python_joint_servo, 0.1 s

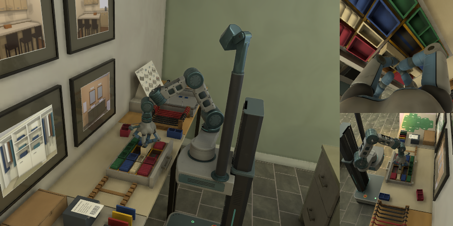R joints 94 -119 23 107 5 51 110, 394 -26 884, 0 -6 -100, 2 -100 6, 0, tips 0 -8 157, 21 0 125, 0 12 158, -21 0 124. Torso joints 564. Base. Camera -83 1344 1749, 22 -88 -41, -96 -28 7
arm.servo_j([1.643, -2.084, 0.405, 1.868, 0.088, 0.888, 1.928])
arm.gripper.move(0.000)
arm.move_thumb(0.000, -0.008, 0.157)
arm.move_index(0.021, 0.000, 0.125)
arm.move_middle(0.000, 0.012, 0.158)
arm.move_ring(-0.021, 0.000, 0.124)
torso.move(0.564)
base.move(0.000, 0.000, 0.000)

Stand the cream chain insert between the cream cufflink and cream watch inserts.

arm.servo_j([1.611, -2.078, 0.416, 1.888, 0.114, 0.867, 1.935])
arm.move_thumb(0.000, -0.003, 0.154)
arm.move_index(0.021, 0.000, 0.124)
arm.move_middle(0.000, 0.005, 0.155)
